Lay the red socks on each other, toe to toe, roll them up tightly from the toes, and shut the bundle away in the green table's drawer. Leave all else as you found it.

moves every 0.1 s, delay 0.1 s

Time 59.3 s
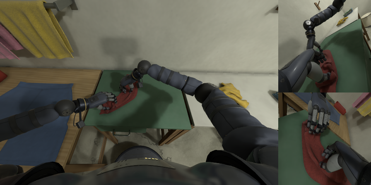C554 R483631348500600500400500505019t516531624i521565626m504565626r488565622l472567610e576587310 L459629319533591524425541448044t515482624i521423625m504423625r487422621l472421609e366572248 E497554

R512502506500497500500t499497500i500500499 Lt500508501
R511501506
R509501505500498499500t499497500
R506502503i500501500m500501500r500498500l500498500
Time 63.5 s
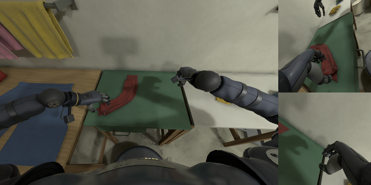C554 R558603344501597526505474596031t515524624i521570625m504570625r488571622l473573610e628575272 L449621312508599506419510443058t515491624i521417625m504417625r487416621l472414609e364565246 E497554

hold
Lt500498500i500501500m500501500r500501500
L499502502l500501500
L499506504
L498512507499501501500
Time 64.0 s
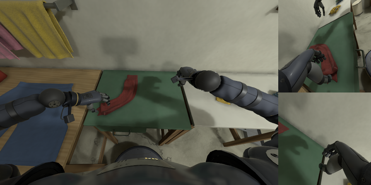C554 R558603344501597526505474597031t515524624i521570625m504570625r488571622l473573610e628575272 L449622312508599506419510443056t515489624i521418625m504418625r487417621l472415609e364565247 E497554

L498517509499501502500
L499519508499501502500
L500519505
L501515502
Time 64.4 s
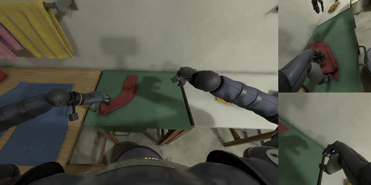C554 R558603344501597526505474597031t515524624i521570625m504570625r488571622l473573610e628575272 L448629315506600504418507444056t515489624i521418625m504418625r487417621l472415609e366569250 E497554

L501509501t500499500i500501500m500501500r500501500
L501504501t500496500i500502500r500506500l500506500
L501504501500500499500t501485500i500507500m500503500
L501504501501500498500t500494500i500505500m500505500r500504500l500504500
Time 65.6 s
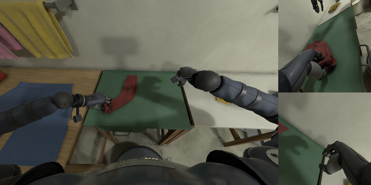C554 R558603344501597525505474597031t515524624i521570625m504570625r488571622l473573610e628575272 L450633317510599507418513444006t517456618i520438623m504432623r487430621l472427609e366571250 E497554

L501501501501500498500m500500503r500504500l500505500
L501501501501500498500i501493502m500501502r500504500l500504500
L501502500501500499500m500503501r500504500l500504500
L501503500501500499500m500505500r500505500l500505500
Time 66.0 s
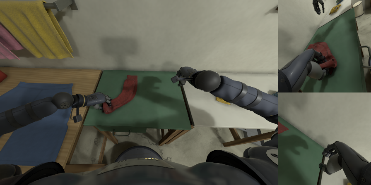C554 R558603344501597526505474597031t515524624i521570625m504570625r488571622l473573610e628575272 L451632318513599509418516445019t515467623i521430625m504435625r487436622l472434609e366571250 E497554

L501503501501500498500m500505500r500504500
L500504501t500507501m500505500r500505500l500505500
L500505500500500499500t500502501i500502500m500501500r500501500l501501500
L501505501501500498500t501489497i499508498m500502498
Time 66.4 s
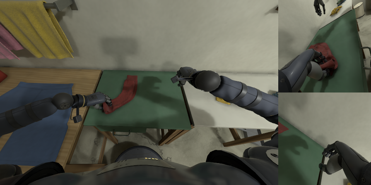C554 R558603344501597526505474597031t515524624i521570625m504570625r488571622l473573610e628575272 L451632318515598510419518445019t515469623i521430626m504440625r487441622l472439609e366571250 E497554

L501505501t500500501i500504500m500505500r500504500l500505500
Lt500500501i500504500m500504500r500505500
L501503500t499503503i500502501r500505500l500506500
Li500504500m500505500r500505500l500506500
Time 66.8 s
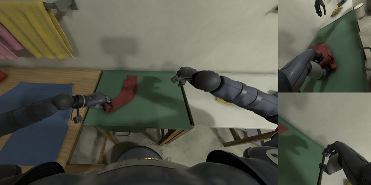C554 R558603344501597526505474597031t515524624i521570625m504570625r488571622l473573610e628575272 L452632319517598512419520445010t516464623i521436625m504443625r487445622l472443610e366571249 E497554

Lt499500501i500505500m500505500r500505500l500506500
L502500501497500504500t500498501i500505500m500506500r500506500l500506500
L504492503492500510500t500497500i500505500m500507499r500505500
L507487505490500514500t500495500i500506500m500501499
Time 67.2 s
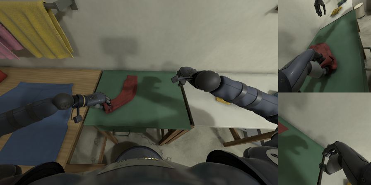C554 R558603344501597526505474597031t515524624i521570625m504570625r488571622l473573610e628575272 L452631318513599508418515444006t515464625i521441626m504446626r487450622l472450610e367572253 E497554

L510486507490500516500t500493500i500506500
L509490505492500512500i500507500
L504495502t500492499i500508499
L500499500499500501500t500496498i500509497
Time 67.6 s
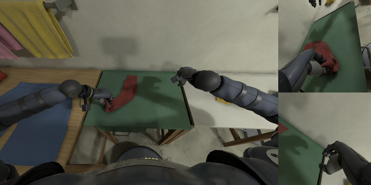C554 R558603344501597526505474597031t515524624i521570625m504570625r488571622l473573610e628575272 L455627320494600495418492444004t515463626i521444627m503444626r487453622l472451610e372575264 E497554

Lt502478492i499513495m501507497
Lt505461481i497521490m501512494
Lt508449469i496528486m501516492
Li496528485
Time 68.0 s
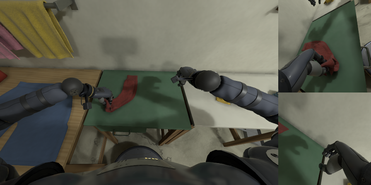C554 R558603344501597526505474597031t515524624i521570625m504570625r488571622l473573610e628575272 L455627320494600495418492444000t515461625i523446627m502445626r487453622l472451610e372575264 E497554

hold
Lt507452470i496531484
hold
hold
L505496503496500507500e509499520
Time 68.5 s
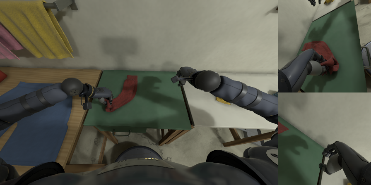C554 R558603344501597526505474597031t515524624i521570625m504570625r488571622l473573610e628575272 L455627320494600495418492444000t515458625i522444627m501447625r487453622l472451610e372575264 E497554

L510493507491500514500e520500539
L514494510489500516500
L515498510489500516500
L515501510489500516500
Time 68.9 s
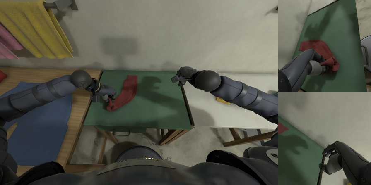C554 R558603344501597526505474597031t515524624i521570625m504570625r488571622l473573610e628575272 L458625322476595483421470446000t515458625i522444627m501447625r487453622l472451610e383575282 E497554

L514503509489500516500
L514506509489500516500
L514508509490500516500
L513510509490501516500
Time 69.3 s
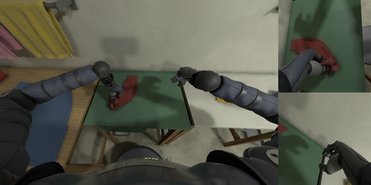C554 R558603344501597526505474597031t515524624i521570625m504570625r488571622l473573610e628575272 L463626326454583468432444453000t515458625i522444627m501447625r487453622l472451610e400575297 E497554

L512510508491501514500
L508506505497500504500t504464480i497524489m504509495r500498500l500497500
L505503503504500494500t501484493i498512495m503504498r500495500l499495500
L502502502508500490500t500506499i499494500m501494500r500488500l500490500
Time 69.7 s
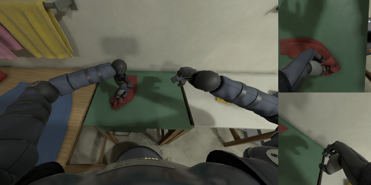C554 R558603344501597525505474597031t515524624i521570625m504570625r488571622l473573610e628575271 L467629329444573461439432459000t516458625i522444627m502447625r487452622l472450610e407576301 E497554

L502501501508500489500t499503499i499502498m501499499r500494500l500495500
L503501502508500488500t499512499i499493498m501491499r501492499l500490500
L503501502508500488500t499506500i499499498m502496500r500497500l501495500
L503500502508500489500t499513499i499490498m502488500r500490500l500492500
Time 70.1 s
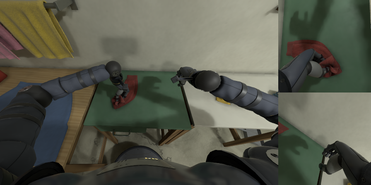C554 R558603344501597526505474597031t515524624i521570625m504570625r488571622l473573610e628575272 L469630330457586471429448452010t515466624i521441625m504441625r488442621l472440610e400578296 E497554

L503500502507500489500t500505500i500495500m501492500r500493500l501494500
L503500503507500489500t500507500i501492501m501487500r500490500l500492500
L503500502508500489500i501495501m500490500l500492500
L503500502508500489500t500505501i500492501m500488500r500493500l500492500e484503485
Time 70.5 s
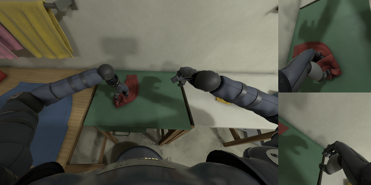C554 R558603344501597526504474597031t515524624i521570625m504570625r488571622l473573610e628575272 L471630332472594481422466447027t515474624i521433625m505430624r487432621l473432610e394581291 E497554

L502498502507500489500t500504500i500493500m499491500r500495500
L502490502505500492500t500504500i500492500m499493500r500496500l500496500
L503481501t500505500i500494500r500496500l500495500
L501473501i500498500m499502501
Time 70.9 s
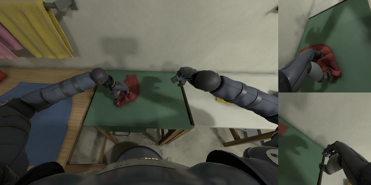C554 R558603344501597526504474597031t515524624i521570625m504570625r488571622l473573610e629575272 L473627333485598490418482445042t515479624i521424625m504419624r487426622l472425610e390580287 E497554

L499471498500500500500m500504501
L498481498m500505501r500499500
L498494499
hold
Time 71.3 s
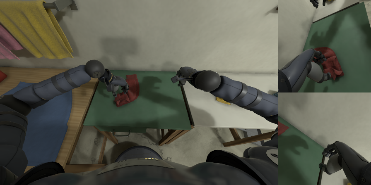C554 R558603344501597526505474597031t515524624i521570625m504570625r488571622l473573610e628575272 L473618332486598490419483445044t515482624i521423625m504423625r487424621l472421610e389577288 E497554

hold
hold
hold
L498500495501503498500t500506500i500495500m500494500r500494500l500494500
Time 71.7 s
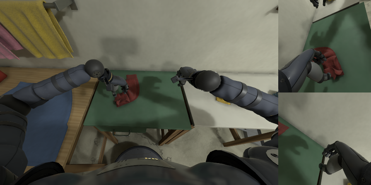C554 R558603344501597526505474597031t515524624i521570625m504570625r488571622l473573610e628575272 L472618332485598490419482445044t515483624i521424625m504424625r487423621l472421610e389577288 E497554

L495501491502507495500i500494500
L492504486504510492500
L490508483506512490500r500498500
L492515487506509490500
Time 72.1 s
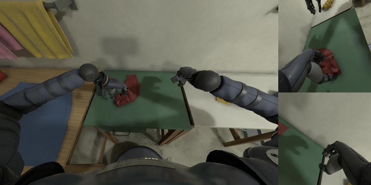C554 R558603344501597526504474597031t515524624i521570625m504570625r488571622l473573610e628575272 L469621327497600499410497458055t514488624i521418625m504418626r487418622l472415610e382578279 E497554

L495520493505505491500
L498522497503503492500
L499522499503501492500
L500517500502500494500
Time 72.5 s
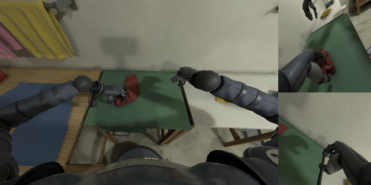C554 R558603344501597525505474597031t515524624i521570625m504570625r488571622l473573610e628575272 L469629325508600503408509461055t514488624i521418625m504418626r487417622l472415610e378582270 E497554

L500511500502500496500t501499500r500503500l500502500
L500505500502500497500t501493499i500503500m500502499r500506500l500506500
L499502500501499496500t500496500m500504500r500503500l500501499
L499502499501500496500t500495500i500505500m500505500r500503500l500503499
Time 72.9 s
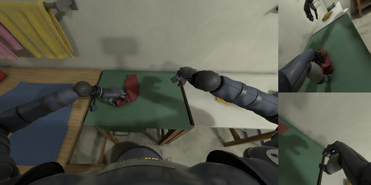C554 R558603344501597526505474597031t515524624i521570625m504570625r488571622l473573610e628575272 L469631326514599506409515461051t515486624i521420625m504420625r487422622l472419610e377583267 E497554

L498502499502500496500t501489499i500506500m500503500r500503500l500503500
L498502499502500495500t502474495i500513498m500506498r500504500l500505500
L499502499502500495500t502468492i499516497m500508498r500505500l500505500
L499501500502500496500t503464486i499521495m500513497r500506500l500506500
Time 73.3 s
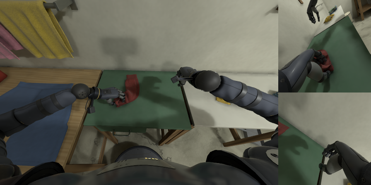C554 R558603344501597525505474597031t515524624i521570625m504570625r488571622l473573610e628575272 L469632325520598509410522461020t516464621i521432624m504426624r487425622l472423609e375583264 E497554

L499500499502500496500t502477491i499516496m500512498r500507500l500507500
L498500499502500495500t498520507i501493502m500499502r500503500l500503500
L498500499501500495500t499516507i501498501m500496502r500506500l500506500
L498501500501500496500t500502503i500505500m500500501r500505500l500505500
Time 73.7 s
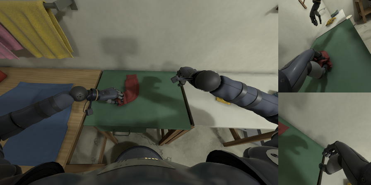C554 R558603344501597526504474597031t515524624i521570625m504570625r488571622l473573610e628575272 L468632325527596511412529462017t516465622i521433624m504432624r487431622l472429609e374583261 E497554

L499501500502500496500t502479492i499514497m500506499r500505500l500505500
L499501499502500496500t505465482i499520493m500511497
L499501499502500496500t499508503i501496501m500500501r500503500l500503500
L499501499502500496500t499515505m500502502r500504500l500503500
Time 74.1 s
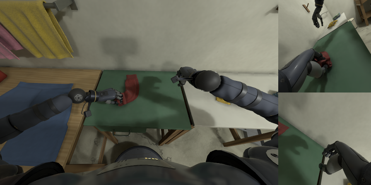C554 R558603344501597526505474597031t515524624i521570625m504570625r488571622l473573610e628575272 L468632325532594514414535463001t516453619i521437624m504437624r487437622l472435609e373584258 E497554

L498501499502500496500i500497501r500505500l500505500e498498496
L498501500501500496500m500504501r500504500l500504500
L498502500501500496500i500499501m500505500r500506500l500505500
L499503499502500496500i500499500m500506499r500506500l500505500
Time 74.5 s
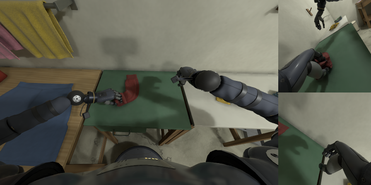C554 R558603344501597526505474597031t515524624i521570625m504570625r488571622l473573610e628575272 L468632325538591516416541464013t515465623i521434625m504439626r487442622l472440609e372584256 E497554

L500503499501500497500m500506499r500506500l500505500
L503497500498500504500m500506500r500506500l500505500
L506491502494499512500m500505500r500506500l500505500
L510487505492498517500m500505500r500506499l501505500
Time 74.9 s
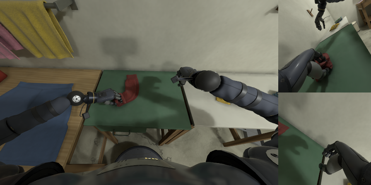C554 R558603344501597526505474597031t515524624i521570625m504570625r488571622l473573610e628575272 L469630325533593514414536463013t515468624i521434625m504446626r487449622l472446609e373582259 E497554

L512487508491498520500m500506499l501505500
L513488509491497520500m500506500
L513489509490495520500t501494499i500502500m500502499r500494500l500499500
L514492509490494520500t503475492i500512497m500505497l500494500
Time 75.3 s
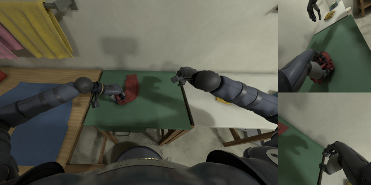C554 R558603344501597526505474597031t515524624i521570625m504570625r488571622l473573610e628575272 L473625328500600499411499454009t515467624i521435625m504451625r487450621l473450609e381580276 E497554

L515495509489493520500t505460481i499521493m501509494r500495500l500495500
L517497510489493520500t506459476i499523491m501512493r500499500e540490545
L517499511489493519500t505463477m502515492r500502500l500501500e543488542
L517503511488493519500
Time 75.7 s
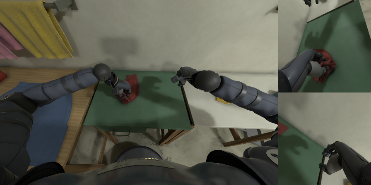C554 R558603344501597526505474597031t515524624i521570625m504570625r488571622l473573610e628575272 L478624332475596484419470449000t517458622i521441624m505448626r487448621l473446609e398576295 E497554

L517506511487493519500t504463477i499520491m500517491r500502500l500502500
L516508510487493518500i499521491r500502500l500502500
L515510510487493517500t505463477m503516492
R500500500 L514510510486494517500m501517491
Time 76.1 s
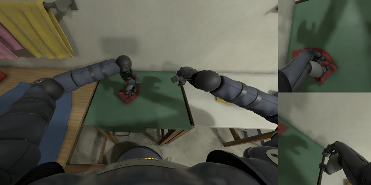C554 R558603344501597526505474597031t515524624i521570625m504570625r488571622l473573610e628575272 L484627336454580462438440450000t518457622i522440624m504449626r487450621l473448609e420574307 E497554

L513510509488494515500t504464478
L509506507496496505500t502473485i498518493m502511493r500498500l500498500
L505503504505499495500t499492497i498508498m500499497r500493500l500495500
L502501503509500490500t497508502i499501501m499490499r501491500l500492500
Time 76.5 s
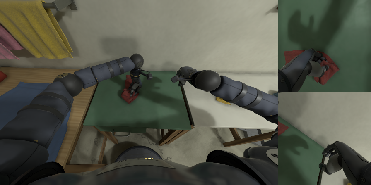C554 R558603344501597526505474597031t515524624i521570625m504570625r488571622l473573610e628575272 L488629338449572453446431451000t520456622i522439625m507448627r487448621l473447609e430574310 E497554

L502500502510500489500t495510502r500491500l500493500
L503500503510500490500t495515502i499498500m498489499r500491500l500491500
L503500504510500490500i499498500m499494499r500496500l500494500
L503499503509500490500t498512501i500494500m500493500r500494500l500492500
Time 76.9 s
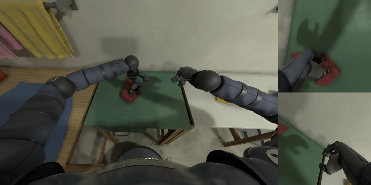C554 R558603344501597526505474597031t515524624i521570625m504570625r488571622l473573610e628575272 L490629340463587467436450442018t514471624i521438625m503437624r487438621l473436609e422576307 E497554

L503499503509500489500t500503500i500496500l500495500
L503499503509499489500t501503500i500493500m501494501r500493500l500493500
L503498503509499490500i500496500m500497500r500496500l500496500e482502492
L503490503508500492500t501504500i500494500m500495500r500495500l500495500
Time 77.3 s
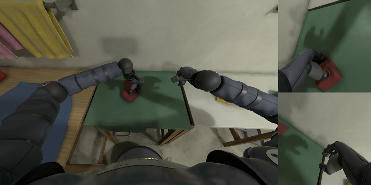C554 R558603344501597526504474597031t515524624i521570625m504570625r488571622l473573610e628575272 L493629342477595479430469436028t515475625i521432625m504431625r487431621l473429609e414578304 E497554

L503481502506500494500t501503500i500497500m500498500
L501474501505500495500t500505500i500495500m500495500r500495500l500495500
L499474500504500495500
L499483500t500503500
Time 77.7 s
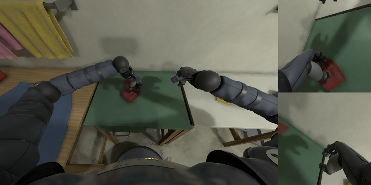C554 R558603344501597526505474597031t515524624i521570625m504570625r488571622l473573610e628575272 L493619343485598486428479434038t515480625i521427625m504426625r487426621l473424609e410575303 E497554

hold
hold
hold
L500500499
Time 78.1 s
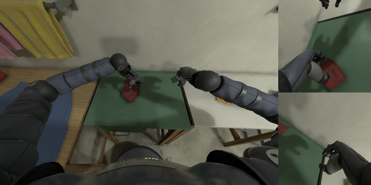C554 R558603344501597526505474597031t515524624i521570625m504570625r488571622l473573610e628575272 L493618343485598486428479434039t515480624i521426625m504426625r487426621l473424609e409575303 E497554

hold
hold
hold
L500500501501499500500t500504500i500495500m500496500r500495500l500495500
L499501501t500513500i500487500m500487500r500487500l500487500
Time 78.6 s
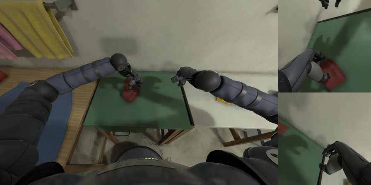C554 R558603344501597526505474597031t515524624i521570625m504570625r488571622l473573610e628575272 L493618343485598486428479434041t515481625i521425625m504425625r487425621l473423609e409575303 E497554

L498501501501498499500t500521500i500479500m500480500r500481501l500481497
L498501502501496499500t500525499i500479500m500475500r500475500l500480493
L498501502501496499500t500521498i500480498m500480500l500485493
L498501502501496499500l500492496
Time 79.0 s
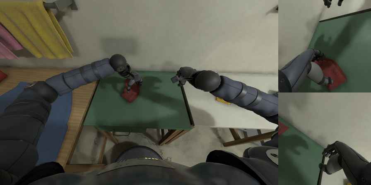C554 R558603344501597526504474597031t515524624i521570625m504570625r488571622l473573610e628575272 L492619344487598487431481430096t515510624i521397625m504396626r487397622l473400604e408576302 E497554

L498500503501496499500i500494499r500495500l499494497
L497500503501496499500r500497500
L497501502501496499500m500499500
L498501502501496500500
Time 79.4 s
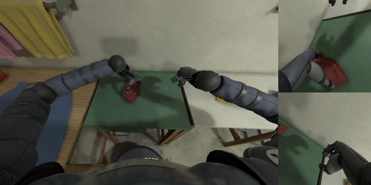C554 R558603344501597526505474597031t515524624i521570625m504570625r488571622l473573610e628575272 L492619345489599487435483426096t515513623i521394624m504394625r487394622l472395602e407576301 E497554

L498501502501495500500
L498501502501495499500
L498501502501496499500
L498501503501496499500
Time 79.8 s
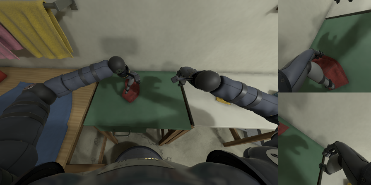C554 R558603344501597526505474597031t515524624i521570625m504570625r488571622l473573610e628575272 L491619346491599488440485421096t515513623i521394624m504394626r487394622l472395602e407577301 E497554

L498501502501496499500
L498501502501496499500
L498501502501496499500
L498502502501496499500
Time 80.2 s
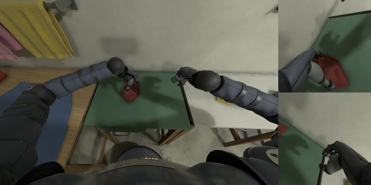C554 R558603344501597526505474597031t515524624i521570625m504570625r488571622l473573610e628575272 L490620347493599489445487418096t515513623i521394624m504394625r487394622l472395602e406578300 E497554

L498505502501497500500
L498509501500498500500
L499515500
L499518499
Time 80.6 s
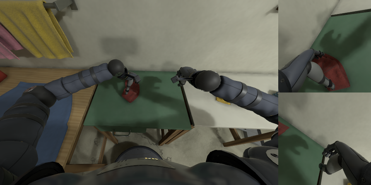C554 R558603344501597526505474597031t515524624i521570625m504570625r488571622l473573610e628575272 L489624348494599489448487416096t515513623i521394624m504394625r487393622l472395602e406580299 E497554

L498516497501500500500
L496512494502500499500
L493508489502500499500
L492504487503500498500
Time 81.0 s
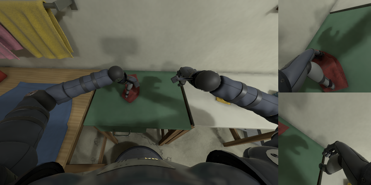C554 R558603344501597526504474597031t515524624i521570625m504570625r488571622l473573610e628575272 L487630344495600492448490415096t515513623i521394624m504393625r487393622l472395602e403583296 E497554

L492504488506500496500
L493505490509500495500
L496505492509500495500
L498504495507500495500t500497501i500503501m500503500r500503500l500502501e489504488
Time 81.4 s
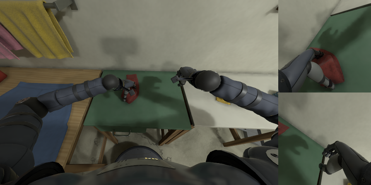C554 R558603344501597526504474597031t515524624i521570625m504570625r488571622l473573610e628575272 L485632341501600502447503415096t515513623i521394624m504393625r487393622l472395602e397587289 E497554

L499503498
L499501498501500499500t500495501i500505501m500504500r500503500l500502501
L499500498t500492502i500504501m500501500r500506500l500504502
L498500498501500500500t501481503i500510502m500504500l500504502
